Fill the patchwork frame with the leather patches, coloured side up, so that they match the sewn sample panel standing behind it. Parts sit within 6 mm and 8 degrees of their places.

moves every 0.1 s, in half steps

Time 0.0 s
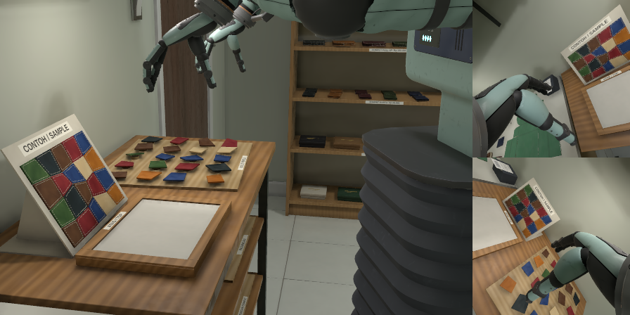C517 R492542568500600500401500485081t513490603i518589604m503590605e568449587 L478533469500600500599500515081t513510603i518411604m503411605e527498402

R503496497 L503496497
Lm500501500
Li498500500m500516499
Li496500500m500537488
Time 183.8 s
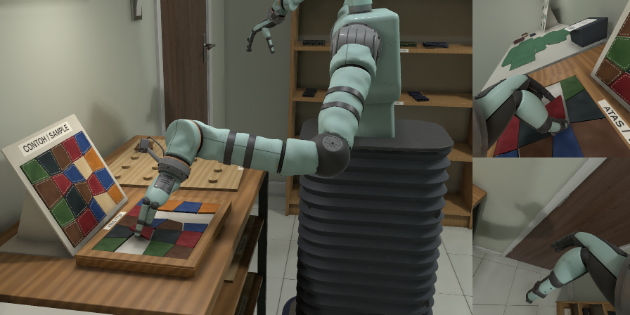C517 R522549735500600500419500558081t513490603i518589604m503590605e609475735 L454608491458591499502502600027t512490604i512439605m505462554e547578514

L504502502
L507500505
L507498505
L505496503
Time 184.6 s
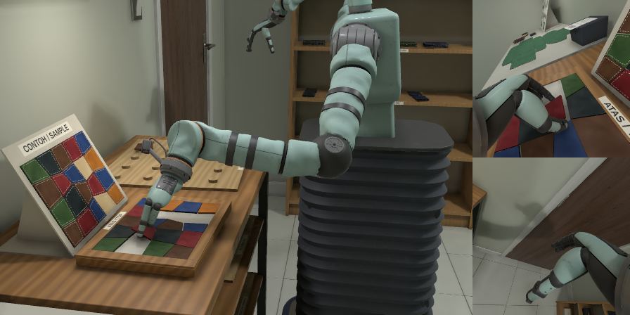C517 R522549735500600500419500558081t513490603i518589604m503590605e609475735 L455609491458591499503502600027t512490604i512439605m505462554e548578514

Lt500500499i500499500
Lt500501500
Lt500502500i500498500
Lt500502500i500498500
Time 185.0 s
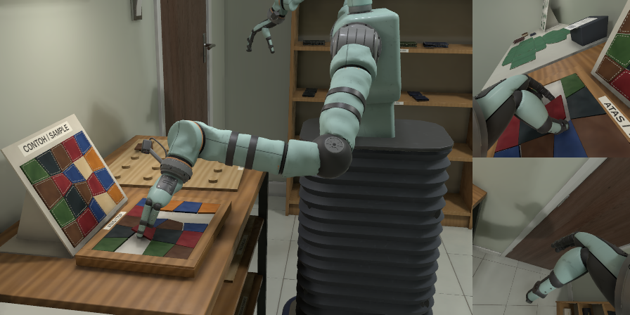C517 R522549735500600500419500558081t513490603i518589604m503590605e609475735 L455609491458591499503502600030t512492604i512437605m505462554e548578514

Lt500503500i500497500
Lt500507500i500489500m500501503
Lt500512500i500484500m500500505
Li500485500m500500505
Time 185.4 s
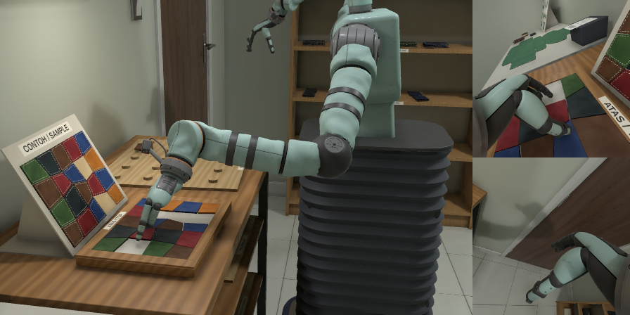C517 R522549735500600500419500558081t513490603i518589604m503590605e609475735 L455609491458591499502502600044t512501604i512425606m505463557e548578514

Lt501505500m500500505
Lt501500500
Lt501498500m500500503
L501490502
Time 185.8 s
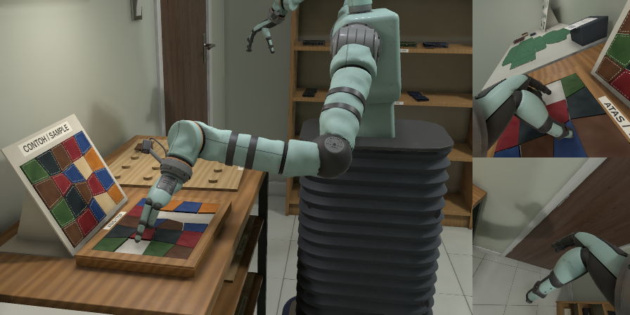C517 R522549735500600500419500558081t513490603i518589604m503590605e609475735 L455608491458591499502502600049t513503604i512419606m505463562e548578514

L501476507500502500500m500500501
L497468528500508497500e493494498
L492468562501516494500e487498503
L486470590499524493500e479506512
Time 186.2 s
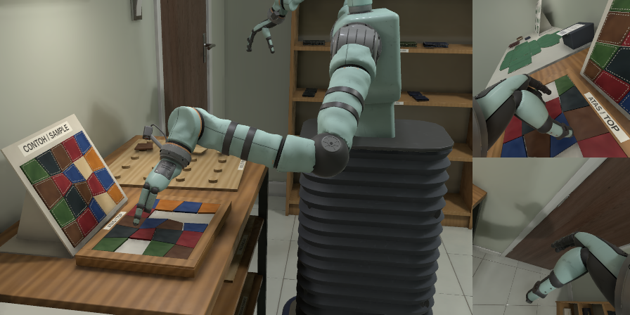C517 R522549735500600500419500558081t513490603i518589604m503590605e609475735 L453602501460592503511502599049t513502604i512419606m505463562e547578514

L484476605498530491500e473510520
L482480612498532491500e469510526
L481484615499532490500e465510530
L483488616499534490500e460510533
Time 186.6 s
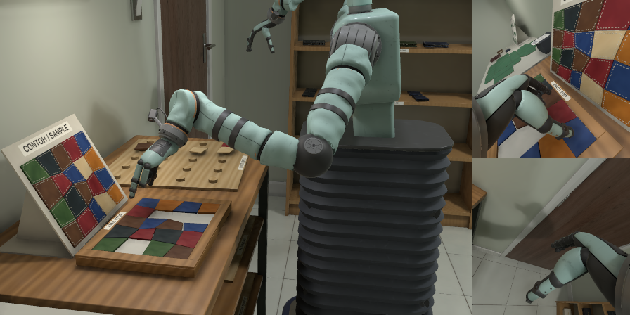C517 R522549735500600500419500558081t513490603i518589604m503590605e609475735 L449599526469595510535502594049t513502604i512419606m505463562e540580520

L483488616498534491500e458508537
L483490616496532493500e455506540
L483492616496532493500
L481492615498534491500
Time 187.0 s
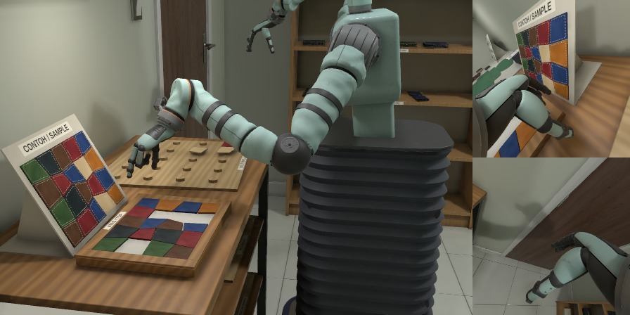C517 R522549735500600500419500558081t513490603i518589604m503590605e609475735 L445598553478597513558502582049t513502604i512419606m505463562e530582529

L481494615496534493500
L483496616494532492500e451494554
L483496616494532492500e450490555
L483496616495532494500e455488558
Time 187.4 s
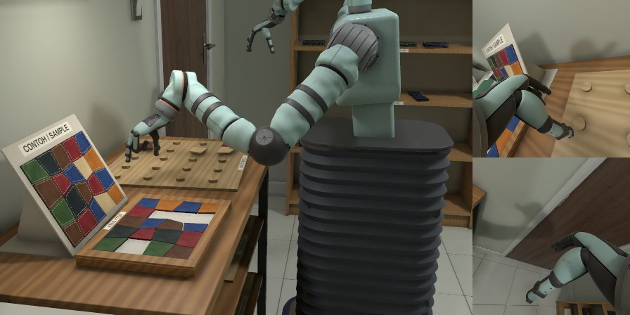C517 R522549735500600500419500558081t513490603i518589604m503590605e609475734 L440598579488598513577501564049t513502604i512419606m505463562e519581541

L483498616495532494500e458484562
L483500616495532494500e459480563
L483500613493532495500e460478565
L484502615495534497500e463474568
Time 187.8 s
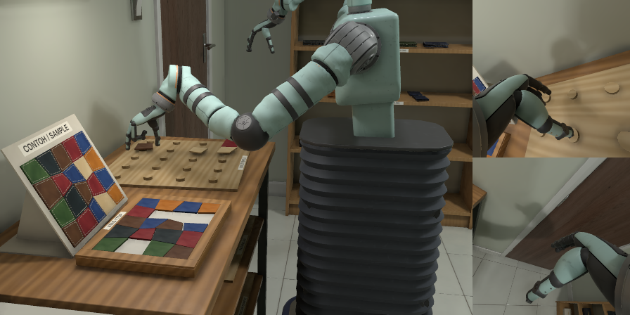C517 R522549735500600500419500558081t513490603i518589604m503590605e609475734 L436598605495599509590501543049t513502604i512419606m505463562e509577556

L483504616495534497500e465468571
L481506615493532498500e468464577
L484508615493532498500e473462583
L485510604493530498500e480462579
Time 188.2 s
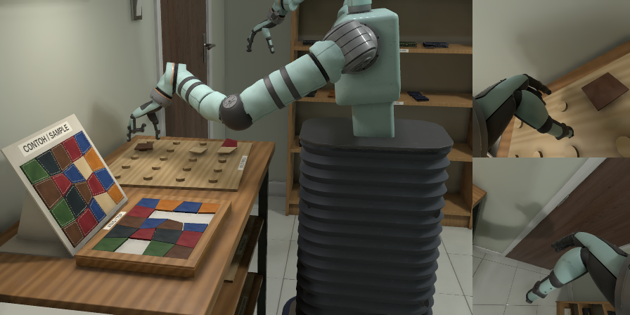C517 R522549735500600500419500558081t513490603i518589604m503590605e609475734 L432601631499600503598500520049t513502604i512419606m505463562e502569574

L487512587494524499500e488464570
L490514563497518500500
L495512538500512500500
L497510518501506502500
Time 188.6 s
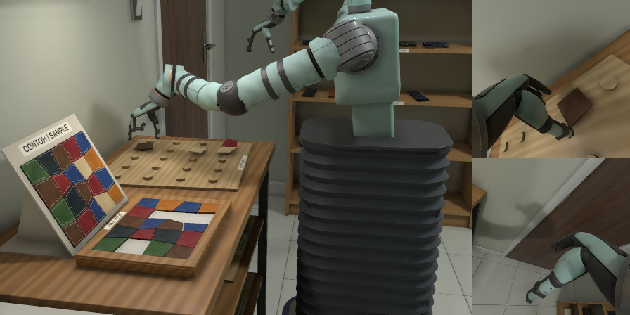C517 R522549735500600500419500558081t513490603i518589604m503590605e609475734 L430604644500600500600500508049t513502604i512419606m505463562e500563586

L499508506
hold
L502498499
hold
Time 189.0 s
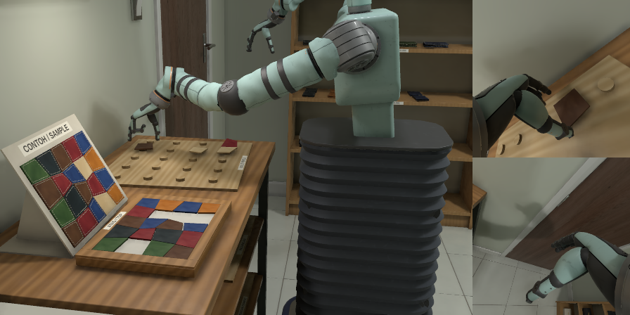C517 R522549735500600500419500558081t513490603i518589604m503590605e609475734 L430605645500600500600500507049t513502604i512419606m505463562e501563588

L503498497500502500500
hold
hold
L501510504t499494500i500504500
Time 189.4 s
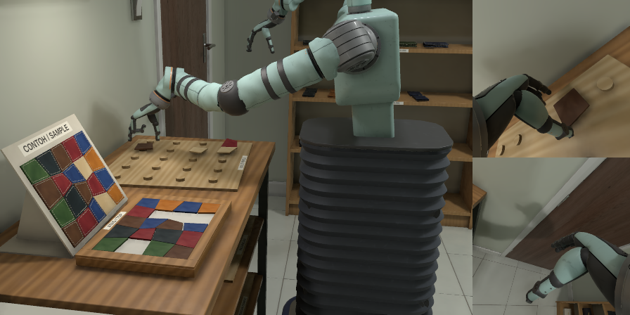C517 R522549735500600500419500558081t513490603i518589604m503590605e609475734 L430606645500600500600500506048t513502604i512419606m505463562e501563587

L500524513502498499500
L499524511t500494500
L501518507t500495500i500503500
L504512502t500495500i500503500
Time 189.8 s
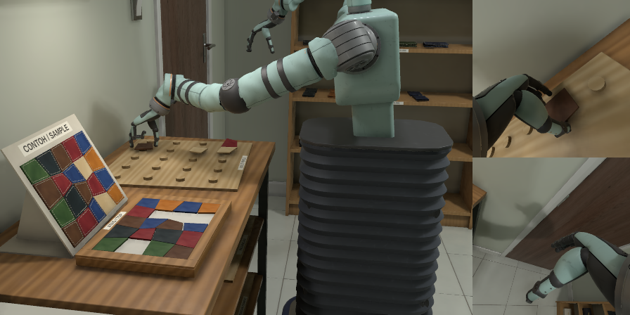C517 R522549735500600500419500558081t513490603i518589604m503590605e609475734 L430611648500600500600500507039t513495604i512424606m505463562e502562592

L503504497t500495500i500503500
L502500496t500496500i500503500
Lt500497500i500503500
Lt500497500i500503500
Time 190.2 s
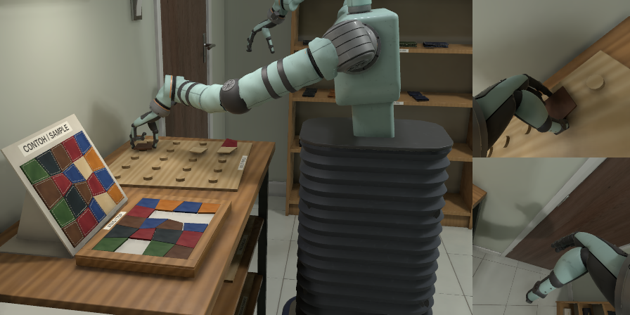C517 R522549735500600500419500558081t513490603i518589604m503590605e609475734 L430612648500600500600500507032t512490604i512428606m505463562e502563592

Lt500496500i500503500
Li500503500
Lt500498500i500502500
L502496496t501494500i501506500m500500497
L503496495
Lt501493500i501507500
